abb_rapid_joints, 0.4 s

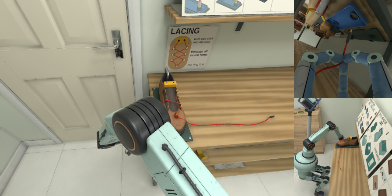R joints -41 49 92 -64 79 66, 451 158 644, 30 -81 -50, 94 35 -1, 0, tips 0 -8 134, 6 5 134, -5 4 133. Torso joints 60. Base. Head -5 46. Camera 91 203 1305, 70 -6 -72, -8 -100 0
MoveAbsJ [-40.9,49.5,92.3,-63.8,79.2,66.0], vmax, fine, tool0;
g_MoveTo 0.0;
Set_thumb [0.0,-8.5,133.8];
Set_index [6.3,4.6,134.5];
Set_middle [-4.7,3.6,133.2];
Set_torso [60.2];
Set_base [0.0,0.0,0.0];
Set_head [-4.7,45.8];

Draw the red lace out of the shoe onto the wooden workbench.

MoveAbsJ [-41.9,49.0,91.4,-62.9,80.5,64.9], vmax, fine, tool0;
Set_thumb [0.0,-2.2,129.7];
Set_index [-2.0,-1.2,128.4];
Set_middle [1.0,-0.3,128.5];
Set_base [0.1,0.0,0.0];
Set_head [-4.9,45.8];
